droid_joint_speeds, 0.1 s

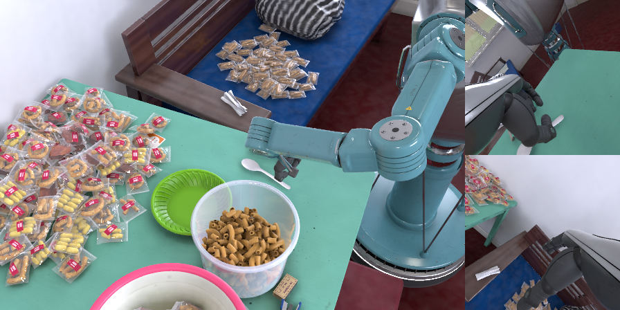R joints 111 8 -77 88 61 -96 75, 567 25 281, 0 0 -100, 100 0 0, 96, tips 15 -12 123, 21 106 124, 4 106 125. L joints -48 91 41 99 123 -77 -107, 350 434 54, 2 4 -100, 29 95 4, 11, tips 17 -28 106, 18 -65 107, 6 -43 75. Torso joints 209. Camera 160 1269 1085, 25 -61 -75, -93 -38 1

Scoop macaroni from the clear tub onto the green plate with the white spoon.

[0.00, 0.00, 0.00, -0.01, 0.00, 0.01, -0.01, 0.00, 0.000, 0.000, 0.000, 0.000, 0.000, 0.000, 0.000, 0.000, 0.000, -0.07, 0.07, -0.07, -0.06, 0.05, 0.11, -0.09, 0.88, 0.000, 0.000, 0.000, 0.000, 0.000, 0.000, 0.000, 0.000, 0.000, 0.000]
